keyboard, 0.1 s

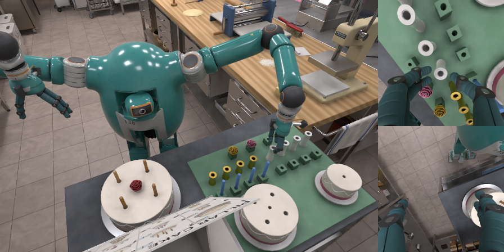R -490 489 558, 0 100 0, 100 0 8, 126, tips 0 -75 146, 12 74 147, -12 74 147. L 319 685 571, 1 100 0, -12 0 -99, 35, tips 0 26 146, 12 -26 147, -12 -26 147. Base. Camera 786, -2 71 71, 100 2 0

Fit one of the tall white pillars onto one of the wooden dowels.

L> f8 x10 thumb 0 -3 0 index 0 3 0 middle 0 3 0
